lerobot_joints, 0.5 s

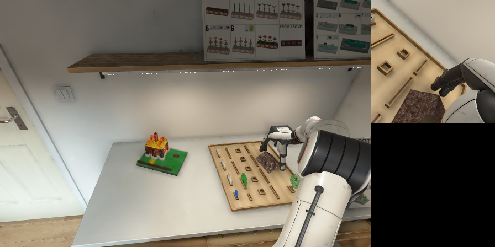R joints 41 37 79 23 54 -85, 657 -373 55, -4 -1 -100, 99 15 -4, 130, tips 21 -9 177, 33 142 178, 9 142 178, -14 57 94, -31 56 85. Torso joints 417. Base. Camera 31 147 705, 84 -7 -54, -9 -100 0
{"j1.pos": 40.7, "j2.pos": 37.0, "j3.pos": 79.0, "j4.pos": 22.7, "j5.pos": 53.7, "j6.pos": -85.4, "grip.pos": 95, "thumb_x.pos": 21.1, "thumb_y.pos": -9.4, "thumb_z.pos": 176.7, "index_x.pos": 33.5, "index_y.pos": 141.9, "index_z.pos": 178.2, "middle_x.pos": 8.6, "middle_y.pos": 141.7, "middle_z.pos": 178.0, "ring_x.pos": -13.9, "ring_y.pos": 57.1, "ring_z.pos": 93.9, "little_x.pos": -30.5, "little_y.pos": 55.9, "little_z.pos": 84.8, "t1.pos": 417.4, "forward.pos": 0.0, "left.pos": 0.0, "turn_left.pos": 0.0}

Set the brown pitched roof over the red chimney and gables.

{"j1.pos": 40.7, "j2.pos": 37.0, "j3.pos": 79.2, "j4.pos": 22.9, "j5.pos": 53.4, "j6.pos": -85.5, "grip.pos": 88, "thumb_x.pos": 21.1, "thumb_y.pos": -4.4, "thumb_z.pos": 176.7, "index_x.pos": 33.5, "index_y.pos": 136.9, "index_z.pos": 178.2, "middle_x.pos": 8.6, "middle_y.pos": 136.7, "middle_z.pos": 177.9, "ring_x.pos": -13.9, "ring_y.pos": 57.1, "ring_z.pos": 94.0, "little_x.pos": -30.3, "little_y.pos": 55.9, "little_z.pos": 84.9, "t1.pos": 417.4, "forward.pos": 0.0, "left.pos": -0.1, "turn_left.pos": 0.0}
